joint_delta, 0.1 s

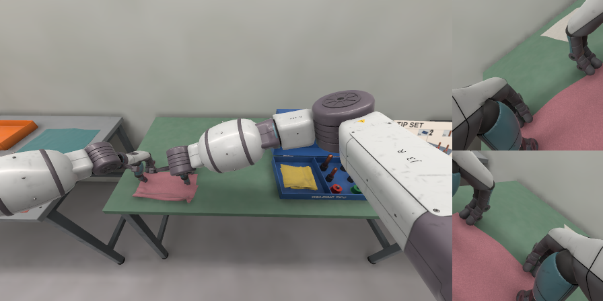R joints 107 11 -112 98 -139 70 -81, 673 172 27, -1 -1 -100, 100 10 -1, 35, tips 21 30 153, 30 86 154, 6 86 154. L joints 81 69 -81 108 46 -45 46, 686 361 23, -1 1 -100, -99 15 1, 30, tips 21 -33 153, 30 -83 155, 6 -83 155. Torso joints 479. Base. Head 0 44. Camera 198 0 646, 72 0 -69, 0 -100 0

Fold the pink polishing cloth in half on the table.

R499499500499500501501501t500500500i500499500m500500500 L498501501501496504503501t500500500i500500500m500500500 B500500500
